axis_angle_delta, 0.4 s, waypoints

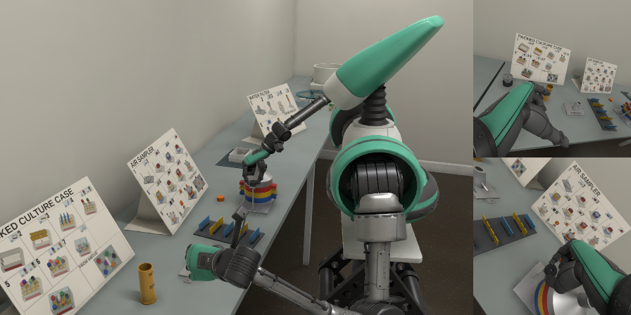R 380 -382 130, 0 -2 -100, 98 20 -1, 10, tips 12 29 124, 15 64 125, 6 44 71, -10 40 63, -21 39 57. L 378 284 242, 0 -82 -57, -100 1 -1, 68, tips 15 9 124, 15 -103 125, 6 -44 74, -10 -40 66, -21 -39 60. Base. Camera 154 1136 828, 17 -92 -36, -98 -18 -1

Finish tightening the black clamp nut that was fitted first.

right position: 0.1 -0.1 -0.1; rotation: -0.01 0.00 -1.00 33.7; gripper: 0.0; thumb: 0.6 1.8 -0.5; index: 0.4 -1.9 -0.6; middle: 0.0 0.0 -0.5; ring: 0.0 0.0 -0.5; little: 0.1 0.1 -0.4
left position: -0.1 0.0 0.0; gripper: 6.8; thumb: 0.0 0.0 0.0; index: 0.0 0.0 0.0; middle: 0.0 0.0 0.0; ring: 0.0 0.0 0.0; little: 0.0 0.0 0.0
base: 0.0 0.0 0.0
